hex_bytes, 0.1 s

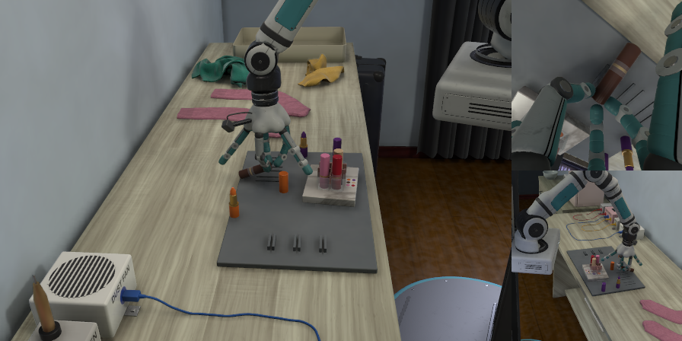R 14 600 1121, 5 100 -7, 43 5 90, 19, tips 0 -17 146, 108 -35 134, 10 15 147, -10 14 146, -108 -35 134. Camera 1435, -2 48 88, 100 3 0

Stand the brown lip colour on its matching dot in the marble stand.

7E87F872B7FF8027F1FA28008008008008008007FF7F37FE800800800800800800
